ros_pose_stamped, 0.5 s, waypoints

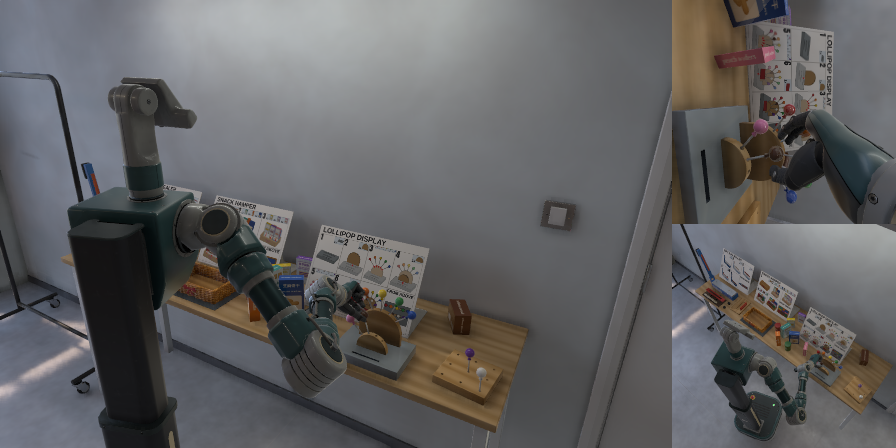R 369 -435 151, 27 -64 -72, 95 29 10, 42, tips 15 18 124, 24 75 125, 6 75 125, -10 40 62, -21 39 57. Base. Camera -787 -573 884, 92 17 -36, 18 -98 1
pose: {position: {x: 0.3692, y: -0.4351, z: 0.1510}, orientation: {x: 0.568, y: 0.734, z: -0.181, w: 0.325}}
gripper: {position: 0.0419}
thumb: {thumb_x: 0.0148, thumb_y: 0.0183, thumb_z: 0.1239}
index: {index_x: 0.0241, index_y: 0.0751, index_z: 0.1252}
middle: {middle_x: 0.0062, middle_y: 0.0754, middle_z: 0.1255}
ring: {ring_x: -0.0098, ring_y: 0.0400, ring_z: 0.0623}
little: {little_x: -0.0214, little_y: 0.0386, little_z: 0.0570}
base: {forward: 0.0000, left: 0.0000, turn_left: 0.000}

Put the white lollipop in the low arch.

pose: {position: {x: 0.2757, y: -0.5207, z: 0.1915}, orientation: {x: 0.647, y: 0.637, z: -0.218, w: 0.357}}
gripper: {position: 0.0481}
thumb: {thumb_x: 0.0150, thumb_y: 0.0155, thumb_z: 0.1239}
index: {index_x: 0.0241, index_y: 0.0787, index_z: 0.1252}
middle: {middle_x: 0.0062, middle_y: 0.0786, middle_z: 0.1255}
ring: {ring_x: -0.0098, ring_y: 0.0401, ring_z: 0.0657}
little: {little_x: -0.0210, little_y: 0.0387, little_z: 0.0590}
base: {forward: 0.0002, left: 0.0002, turn_left: 0.000}
